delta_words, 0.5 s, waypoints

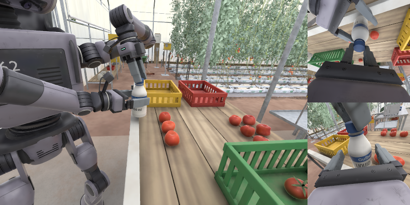R -51 206 516, 79 11 61, 61 0 -79, 94. L -45 127 510, 32 94 -13, 37 0 93, 32. Camera 356, 2 40 91, 100 -4 0

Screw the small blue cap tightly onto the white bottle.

R right 1 near 4 close 38 L up 1 close 32
